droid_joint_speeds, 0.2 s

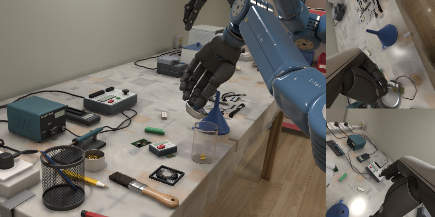R joints 56 44 -32 116 48 -104 42, 731 -281 331, 0 0 -100, 100 0 0, 136, tips 21 -15 175, 30 148 177, 6 149 178, -18 150 173, -40 147 146. L joints 60 16 -63 101 43 -89 -25, 739 -44 151, 41 40 -82, -17 92 36, 0, tips 21 -56 176, 29 -75 178, 5 -72 178, -18 -70 173, -39 -73 155. Torso joints 347. Camera 691 920 484, 14 -93 -35, -98 -18 8

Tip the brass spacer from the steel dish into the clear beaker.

[0.00, 0.00, 0.00, 0.00, 0.00, 0.00, 0.00, 0.00, 0.000, 0.000, 0.000, 0.000, 0.000, 0.000, 0.000, 0.000, 0.000, 0.000, 0.000, 0.000, 0.000, 0.000, 0.000, -0.06, 0.08, -0.13, 0.26, -0.41, 0.11, 0.13, 1.00, 0.000, 0.000, 0.000, 0.000, 0.000, 0.000, 0.000, 0.000, 0.000, 0.000, 0.000, 0.000, 0.000, 0.000, 0.000, 0.000]
